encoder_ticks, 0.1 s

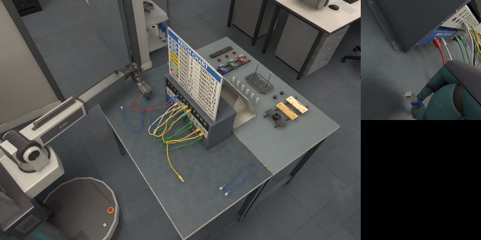R joints -7 84 298 -37 -91 88, 820 -18 38, -14 -2 -99, 14 -99 1, 0, tips 14 41 122, 16 62 122, 7 33 70, -8 29 63, -17 31 56. Torso joints 704. Base. Camera 78 -990 1400, 44 40 -80, 67 -74 0
1968,3000,298,1623,1013,3053,0,14,41,122,16,62,122,7,33,70,-8,29,63,-17,31,56,704,0,0,2048

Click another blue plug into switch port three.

1968,2999,299,1622,1017,3042,0,17,58,115,18,46,118,7,32,70,-8,29,62,-16,31,57,704,0,0,2048
